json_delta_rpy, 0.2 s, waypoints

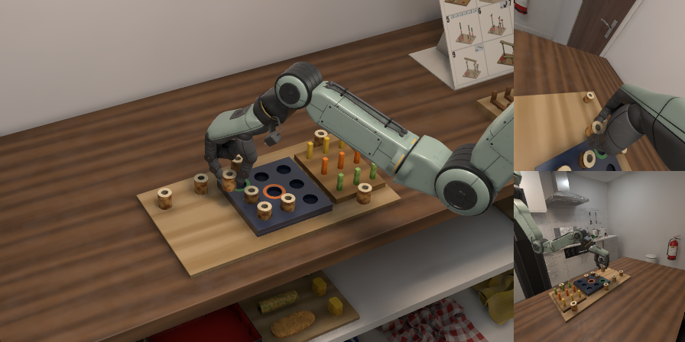R 599 336 104, 0 1 -100, 78 63 1, 12, tips 19 33 149, 21 76 151, 8 53 81, -13 49 72. Camera -551 975 1174, 66 -41 -63, -50 -87 3

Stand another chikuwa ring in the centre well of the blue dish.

{"arm": {"position": {"x": -7.7, "y": -47.3, "z": -2.0}, "rotation": {"roll": -0.3, "pitch": 0.3, "yaw": 0.0}, "grip": 0.00, "thumb": {"thumb_x": 0.0, "thumb_y": 6.6, "thumb_z": -1.9}, "index": {"index_x": 0.5, "index_y": -6.5, "index_z": -1.8}, "middle": {"middle_x": 0.0, "middle_y": 0.0, "middle_z": -0.5}, "ring": {"ring_x": 0.0, "ring_y": -0.1, "ring_z": 0.0}}}
